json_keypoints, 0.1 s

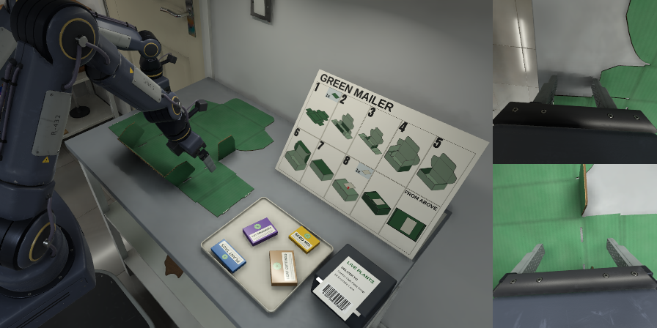R 520 -112 44, 37 0 -93, 2 -100 0, 110. L 606 212 22, 0 2 -100, 2 -100 -2, 60. Base. Camera 89 -736 711, 52 52 -68, 71 -70 1
{"right": {"points": [475.0, -112.2, 155.3, 518.7, -46.9, 43.8, 521.1, -176.9, 44.3]}, "left": {"points": [606.0, 209.1, 141.5, 606.8, 171.8, 20.7, 605.0, 251.7, 22.5]}, "base": [0.0, 0.0, 0.000]}

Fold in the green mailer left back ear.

{"right": {"points": [427.7, -115.0, 139.3, 483.4, -49.6, 33.2, 485.7, -179.6, 34.0]}, "left": {"points": [607.5, 211.9, 140.0, 608.9, 175.0, 19.1, 607.1, 254.9, 21.1]}, "base": [0.0, 0.1, 0.000]}
